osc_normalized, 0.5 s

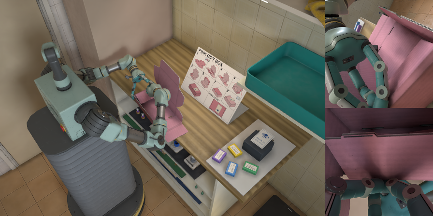R 533 81 882, 22 84 -49, -77 46 44, 0, tips 0 -1 135, -4 7 144, -9 -3 145. L 495 64 896, -12 -94 -31, -84 26 -47, 142, tips 0 101 133, 85 -49 137, -95 -53 130. Base. Camera -184 -1024 2191, 38 53 -76, 77 -63 -5

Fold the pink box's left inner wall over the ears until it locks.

[0.000, 0.000, 0.000, 0.000, 0.000, 0.000, 0.77, 0.000, 0.007, 0.003, 0.000, 0.000, 0.000, 0.000, 0.000, 0.000, 0.000, -0.002, 0.005, 0.000, 0.000, 0.000, -1.00, 0.000, -0.025, 0.017, -0.044, 0.027, 0.026, 0.032, 0.010, 0.017, 0.000, 0.000, 0.000]
